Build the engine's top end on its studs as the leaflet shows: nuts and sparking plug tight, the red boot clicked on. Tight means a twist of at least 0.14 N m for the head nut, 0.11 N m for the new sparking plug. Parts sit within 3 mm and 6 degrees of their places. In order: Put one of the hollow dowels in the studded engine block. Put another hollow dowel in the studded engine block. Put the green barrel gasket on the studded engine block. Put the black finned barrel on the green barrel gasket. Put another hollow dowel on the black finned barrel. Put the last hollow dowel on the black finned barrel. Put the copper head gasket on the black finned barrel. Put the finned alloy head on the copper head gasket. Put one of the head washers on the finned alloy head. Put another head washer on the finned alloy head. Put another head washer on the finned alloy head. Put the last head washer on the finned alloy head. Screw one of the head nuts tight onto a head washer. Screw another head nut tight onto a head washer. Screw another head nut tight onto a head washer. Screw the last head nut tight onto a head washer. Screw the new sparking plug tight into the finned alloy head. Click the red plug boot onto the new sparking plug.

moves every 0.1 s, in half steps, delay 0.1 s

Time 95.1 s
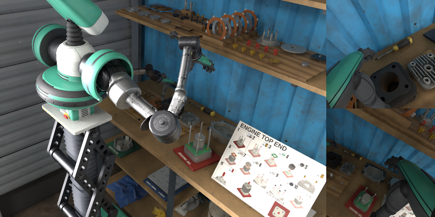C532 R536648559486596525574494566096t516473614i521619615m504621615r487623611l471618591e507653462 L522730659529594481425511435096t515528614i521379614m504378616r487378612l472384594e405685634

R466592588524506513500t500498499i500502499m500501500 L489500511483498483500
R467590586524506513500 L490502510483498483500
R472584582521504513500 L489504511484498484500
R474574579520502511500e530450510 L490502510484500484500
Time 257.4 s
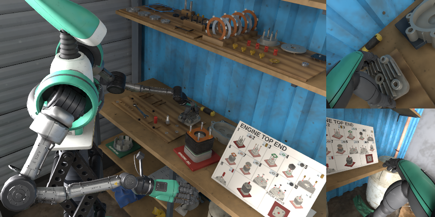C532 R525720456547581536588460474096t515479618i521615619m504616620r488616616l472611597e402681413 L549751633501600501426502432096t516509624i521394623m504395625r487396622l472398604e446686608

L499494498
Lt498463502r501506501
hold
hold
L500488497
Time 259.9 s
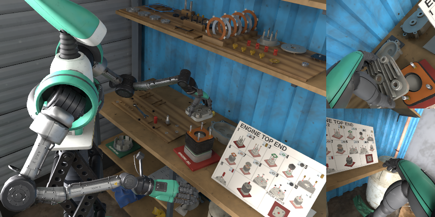C532 R525720456547581536588460474096t515479618i521615619m504616620r488616616l472611597e402681413 L552701568498600500413498450096t515509624i521394623m504395625r488395622l472398604e461683594

L499506474500502500500
L499502490
L500498497
hold
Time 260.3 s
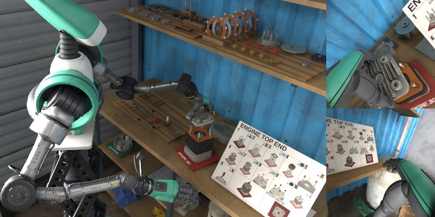C532 R525720456547581536588460474096t515479618i521615619m504616620r488616616l472611597e402681413 L552703562498600500412498452096t515509624i521394623m504395625r488395622l472398604e462684590

hold
L500504494
L505512488
L507524481497500500500
L509528482
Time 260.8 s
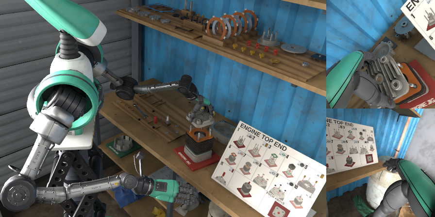C532 R525720456547581536588460474096t515479618i521615619m504616620r488616616l472611597e402681413 L553705560498600500412498452096t515509624i521394623m504395625r488395622l472398604e462684589

L505528488
L502518493
hold
hold
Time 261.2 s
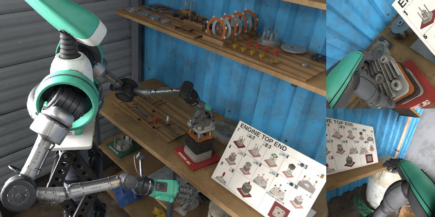C532 R525720456547581536588460474096t515479618i521615619m504616620r488616616l472611597e402681413 L554711557498600499412498452096t515509624i521394623m504395625r488395622l472398604e461685587

L500496500
hold
hold
L498500501t500464502i499518504m501512501r500507501
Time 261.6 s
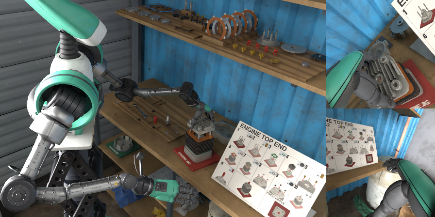C532 R525720456547581536588460474096t515479618i521615619m504616620r488616616l472611597e402681413 L554711557498600499412498452096t515509624i521394623m504395625r488395622l472398604e461685587

L498502501
L498506501
L500506500
L499506498
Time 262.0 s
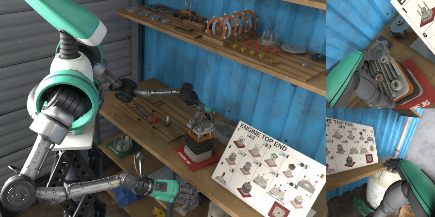C532 R525720456547581536588460474096t515479618i521615619m504616620r488616616l472611597e402681413 L554713558498600499412498452096t515509624i521394623m504395625r487396622l472398604e461686587

L499504498
hold
hold
hold
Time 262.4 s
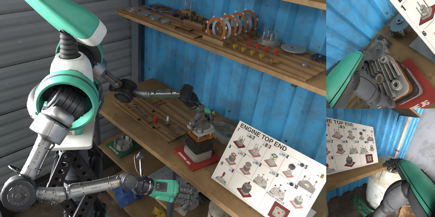C532 R525720456547581536588460474096t515479618i521615619m504616620r488616616l472611597e402681413 L554714558498600499412498452096t515509624i521394623m504395625r487396622l472398604e461686587

L500502500
L500510500
L498516501e498500507
L497514500
L500506500
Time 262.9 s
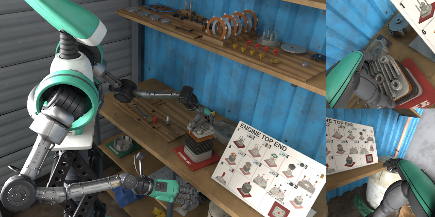C532 R525720456547581536588460474096t515479618i521615619m504616620r488616616l472611597e402681413 L554716558498600499412498452096t515509624i521394623m504395625r487396622l472398604e460686587

hold
L499496498
hold
Lt500465502i499517504r501508502
hold
